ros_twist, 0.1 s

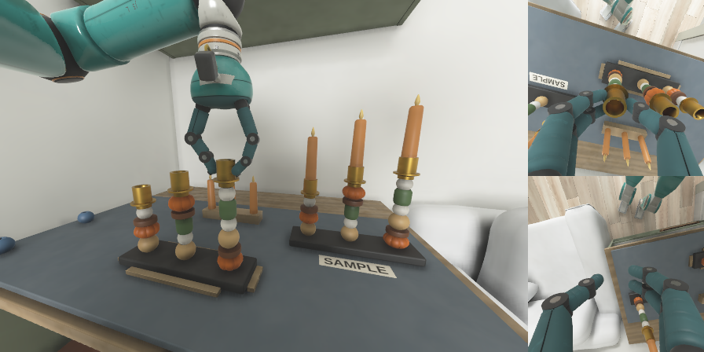R 391 -70 294, 1 -1 -100, -36 93 -1, 34, tips 0 -26 146, 12 25 147, -12 25 147. L 320 310 211, 0 0 -100, -68 73 0, 22, tips 0 20 146, 12 -20 147, -12 -18 147. Base. Head 46 11. Camera 171 67 247, 68 70 -19, 72 -70 0

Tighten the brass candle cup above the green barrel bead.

right_twist: {linear: {x: 0.000, y: 0.000, z: 0.000}, angular: {x: 0.00, y: 0.00, z: 0.00}}
right_gripper: {position: 0.034}
right_thumb: {thumb_x: 0.000, thumb_y: 0.000, thumb_z: 0.000}
right_index: {index_x: 0.000, index_y: 0.000, index_z: 0.000}
right_middle: {middle_x: 0.000, middle_y: 0.000, middle_z: 0.000}
left_twist: {linear: {x: 0.000, y: 0.000, z: 0.000}, angular: {x: 0.00, y: 0.00, z: 0.00}}
left_gripper: {position: 0.026}
left_thumb: {thumb_x: 0.000, thumb_y: 0.018, thumb_z: -0.002}
left_index: {index_x: 0.000, index_y: -0.016, index_z: -0.001}
left_middle: {middle_x: 0.000, middle_y: -0.017, middle_z: -0.001}
cmd_vel: {linear: {x: 0.000, y: 0.000}, angular: {z: 0.00}}
head: {pan: 0.00, tilt: 0.00}
